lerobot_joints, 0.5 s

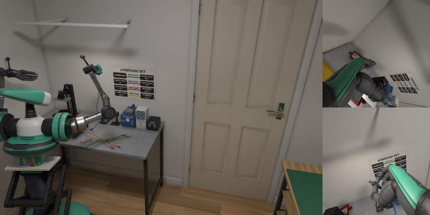R joints 106 62 -20 107 66 -103 83, 470 -328 565, 65 50 -57, 70 -69 19, 2, tips 18 34 107, 18 56 109, 6 45 63, -10 43 57, -22 42 51. L joints 90 32 -9 104 71 -99 114, 524 151 530, 26 -95 -15, -85 -30 43, 96, tips 15 12 123, 21 -106 124, 4 -106 125, -13 -107 122, -28 -104 102. Torso joints 172. Base. Camera -1325 -843 1097, 91 -1 -42, -1 -100 0
{"right_j1.pos": 106.1, "right_j2.pos": 61.8, "right_j3.pos": -20.3, "right_j4.pos": 106.9, "right_j5.pos": 66.0, "right_j6.pos": -102.7, "right_j7.pos": 83.3, "right_grip.pos": 2, "right_thumb_x.pos": 18.2, "right_thumb_y.pos": 33.5, "right_thumb_z.pos": 106.8, "right_index_x.pos": 18.5, "right_index_y.pos": 55.8, "right_index_z.pos": 108.7, "right_middle_x.pos": 6.2, "right_middle_y.pos": 44.6, "right_middle_z.pos": 63.4, "right_ring_x.pos": -10.0, "right_ring_y.pos": 43.0, "right_ring_z.pos": 56.6, "right_little_x.pos": -21.5, "right_little_y.pos": 42.0, "right_little_z.pos": 51.4, "left_j1.pos": 89.5, "left_j2.pos": 32.3, "left_j3.pos": -8.5, "left_j4.pos": 104.1, "left_j5.pos": 70.5, "left_j6.pos": -99.0, "left_j7.pos": 113.8, "left_grip.pos": 100, "left_thumb_x.pos": 15.1, "left_thumb_y.pos": 12.0, "left_thumb_z.pos": 123.1, "left_index_x.pos": 21.1, "left_index_y.pos": -105.7, "left_index_z.pos": 124.2, "left_middle_x.pos": 4.0, "left_middle_y.pos": -106.2, "left_middle_z.pos": 125.3, "left_ring_x.pos": -12.5, "left_ring_y.pos": -106.9, "left_ring_z.pos": 121.5, "left_little_x.pos": -28.1, "left_little_y.pos": -104.4, "left_little_z.pos": 102.2, "t1.pos": 171.7, "forward.pos": 0.0, "left.pos": 0.0, "turn_left.pos": 0.0}

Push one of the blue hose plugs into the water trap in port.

{"right_j1.pos": 77.2, "right_j2.pos": 80.9, "right_j3.pos": -3.1, "right_j4.pos": 119.8, "right_j5.pos": 73.2, "right_j6.pos": -92.8, "right_j7.pos": 93.2, "right_grip.pos": 0, "right_thumb_x.pos": 18.2, "right_thumb_y.pos": 39.5, "right_thumb_z.pos": 103.8, "right_index_x.pos": 20.5, "right_index_y.pos": 46.8, "right_index_z.pos": 102.7, "right_middle_x.pos": 6.2, "right_middle_y.pos": 44.7, "right_middle_z.pos": 63.6, "right_ring_x.pos": -10.1, "right_ring_y.pos": 43.0, "right_ring_z.pos": 56.9, "right_little_x.pos": -21.1, "right_little_y.pos": 42.0, "right_little_z.pos": 51.5, "left_j1.pos": 89.6, "left_j2.pos": 32.3, "left_j3.pos": -8.4, "left_j4.pos": 104.1, "left_j5.pos": 70.6, "left_j6.pos": -99.0, "left_j7.pos": 113.8, "left_grip.pos": 100, "left_thumb_x.pos": 15.0, "left_thumb_y.pos": 12.0, "left_thumb_z.pos": 123.1, "left_index_x.pos": 21.1, "left_index_y.pos": -105.6, "left_index_z.pos": 124.2, "left_middle_x.pos": 4.0, "left_middle_y.pos": -106.2, "left_middle_z.pos": 125.3, "left_ring_x.pos": -12.6, "left_ring_y.pos": -106.9, "left_ring_z.pos": 121.5, "left_little_x.pos": -28.1, "left_little_y.pos": -104.4, "left_little_z.pos": 102.2, "t1.pos": 171.4, "forward.pos": -0.1, "left.pos": 0.0, "turn_left.pos": 0.0}
